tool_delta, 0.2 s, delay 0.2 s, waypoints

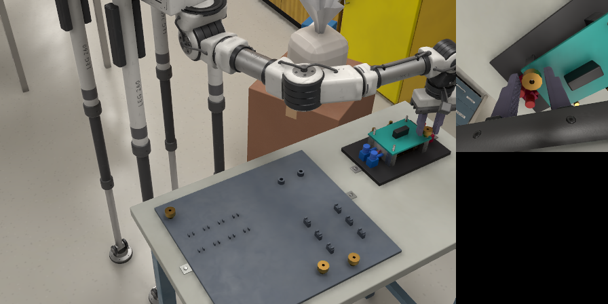R 520 959 1169, 1 100 0, -99 1 -12, 33. Base. Camera 1038, 0 66 75, 100 0 0

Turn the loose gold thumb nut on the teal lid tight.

R500500500500500440500 B500500500
